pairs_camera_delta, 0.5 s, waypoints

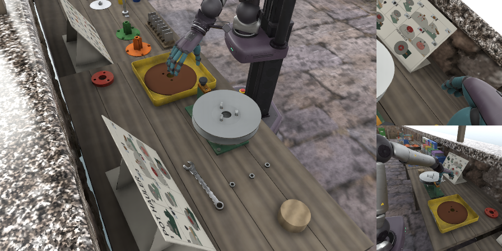R -6 -217 1160, -13 78 61, -66 39 -64, 96, tips 15 -20 119, 21 113 120, 4 114 121, -12 115 117, -28 110 98. Base. Camera 1674, 1 -68 -73

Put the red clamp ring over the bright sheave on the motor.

position x=-200 y=-62 z=+54 rotation rx=+2.7 ry=+8.0 rz=+4.2 grip=-1 thumb thumb_x=+0 thumb_y=+0 thumb_z=+0 index index_x=+0 index_y=+1 index_z=+0 middle middle_x=+0 middle_y=+0 middle_z=+0 ring ring_x=+0 ring_y=+0 ring_z=+0 little little_x=+0 little_y=+1 little_z=-1 | base forward=+0 left=+0 turn_left=+0.0
